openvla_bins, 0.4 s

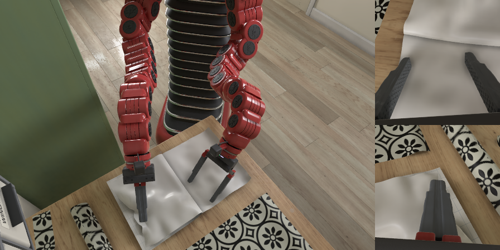R -119 246 713, 8 99 7, -99 9 -13, 0. L 45 194 815, -48 82 29, -73 -56 39, 80. Camera 1595, 0 -57 -82

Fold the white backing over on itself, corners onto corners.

136 138 128 125 130 127 0 128 128 128 128 128 128 255
